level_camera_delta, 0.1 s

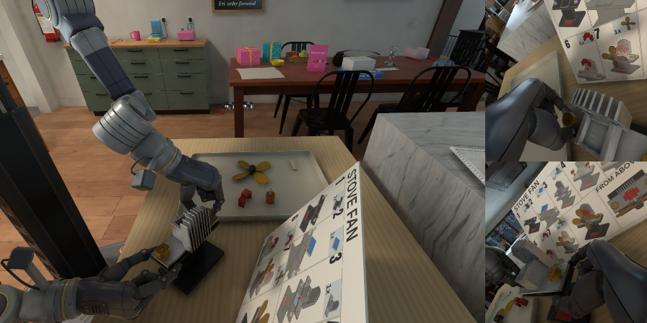R -152 413 283, 57 18 80, 82 1 -58, 29, tips 14 18 124, 14 78 125, 6 45 63, -10 43 56, -22 41 51. L -82 384 380, -1 100 0, -96 0 -26, 7, tips 17 -32 123, 16 -63 124, 7 -44 71, -10 -40 63, -21 -39 56. Base. Camera 497, 0 56 83, 100 1 0

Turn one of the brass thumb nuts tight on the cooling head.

R500500500500500500484t501534490i505464489m500500500r500500500l501499500 L500500500500554500493t500476491i504523491m500500498r500500498l501499498 B500500500
